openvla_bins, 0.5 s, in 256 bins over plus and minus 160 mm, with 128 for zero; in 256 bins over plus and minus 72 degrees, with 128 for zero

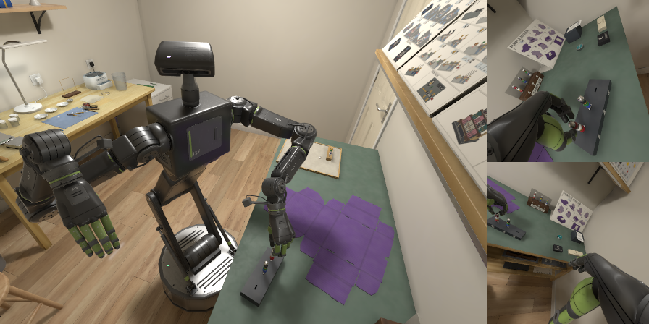R -337 164 569, -6 80 60, 72 45 -53, 96, tips 15 -12 123, 21 106 124, 4 106 125, -13 107 122, -28 104 102. L 109 304 837, -6 80 60, -30 -59 75, 18, tips 15 -30 124, 24 -63 125, 7 -63 125, -10 -41 65, -22 -40 58. Base. Camera 835, 6 -80 -60

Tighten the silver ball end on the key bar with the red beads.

128 128 128 128 128 128 255 128 128 128 128 128 128 128 128 128 128 128 128 128 128 128 129 128 127 133 46 67 47 128 128 128 128 128 128 128 128 128 128 128 128 128 128 129 128 128 128
